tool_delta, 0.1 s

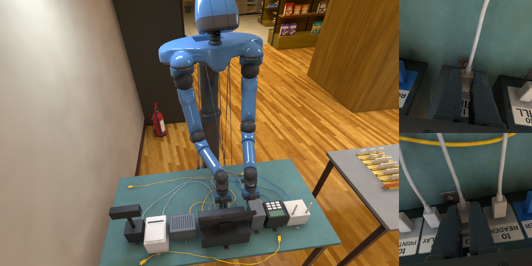R 89 1143 636, 4 93 -38, 99 0 11, 14. L 253 1145 655, 4 93 -37, 99 0 11, 14. Base. Camera 1195, -3 64 77, 100 5 0

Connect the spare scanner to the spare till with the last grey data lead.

R491500499500498500486 L490499498500498500486 B500500500
